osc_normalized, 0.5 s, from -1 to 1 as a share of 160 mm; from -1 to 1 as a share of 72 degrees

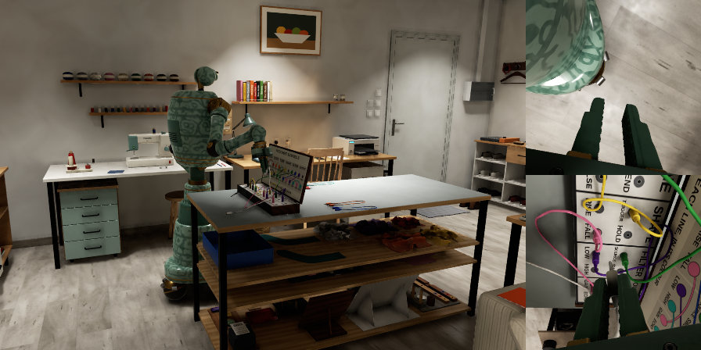R 39 -708 987, 3 -31 -95, 100 10 0, 10. L 105 260 554, -19 0 -98, -1 100 0, 20. Base. Camera -1269 -2447 1404, 58 79 -20, 80 -59 1

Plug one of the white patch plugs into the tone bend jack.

[0.120, 0.228, -0.134, -0.154, -0.065, 0.421, 1.00, 0.000, 0.000, 0.000, 0.000, 0.000, 0.000, 0.64, 0.000, 0.000, 0.000]
